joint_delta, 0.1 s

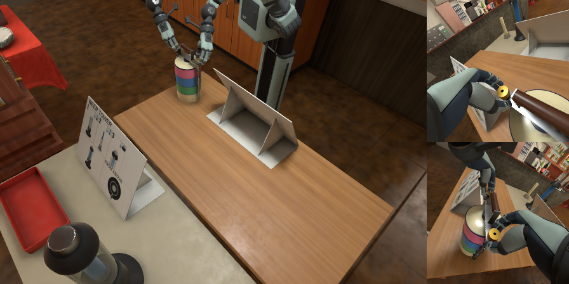R joints 121 17 47 75 8 -55 -58, 522 -7 254, -36 12 -93, 29 96 1, 32, tips 13 17 105, 20 62 105, 6 62 105, -8 34 55. L joints 146 -6 45 115 71 -20 94, 476 136 253, 38 -3 -92, -15 -99 -2, 33, tips 12 -17 104, 20 -62 106, 5 -62 105, -8 -34 55. Torso joints 698. Base. Camera 929 1106 979, -31 -55 -77, -89 46 2

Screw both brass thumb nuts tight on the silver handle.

R498497500495499495499500t500500500i499500500m500500500r500500500 L498497500494503494502501t500501500m500500500r500500500 B500500500
